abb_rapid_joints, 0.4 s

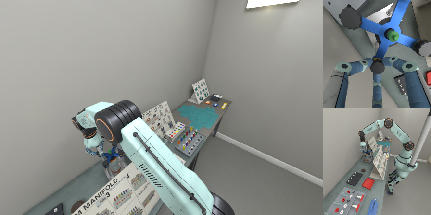R joints -8 42 73 -1 60 -113, 601 90 212, 0 0 -100, -53 85 0, 24, tips 0 -19 146, 18 10 146, -17 10 146. Torso joints 309. Base. Camera 30 143 804, 57 -63 -53, -74 -67 0
MoveAbsJ [-8.5,42.3,72.5,-0.9,59.9,-113.2], vmax, fine, tool0;
g_MoveTo 23.8;
Set_thumb [0.0,-19.1,146.3];
Set_index [18.3,9.6,145.9];
Set_middle [-17.0,10.3,146.1];
Set_torso [309.3];
Set_base [0.0,0.0,0.0];

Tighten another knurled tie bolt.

MoveAbsJ [-8.5,42.3,72.5,-1.0,59.9,-61.9], vmax, fine, tool0;
g_MoveTo 8.6;
Set_thumb [0.0,-6.0,140.4];
Set_index [2.4,2.7,138.0];
Set_middle [-2.1,-0.4,138.2];
Set_base [0.0,0.1,0.0];
